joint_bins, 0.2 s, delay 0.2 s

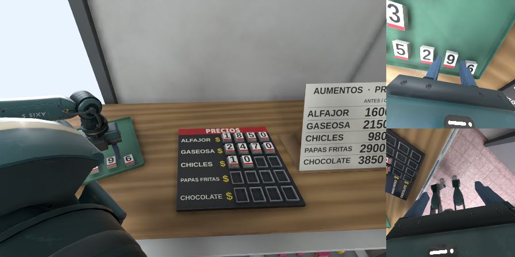R joints 112 38 -91 109 -69 96 -108, 396 -129 273, 0 0 -100, 0 -100 0, 110. L joints 88 113 -108 115 -98 71 65, 231 529 37, 1 0 -100, 89 -46 1, 42. Torso joints 421. Base. Head 40 40. Camera 94 55 508, 59 49 -64, 64 -77 0

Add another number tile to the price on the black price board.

128 128 128 128 128 128 128 255 127 127 126 127 127 125 128 97 128 128 128 128 128 128
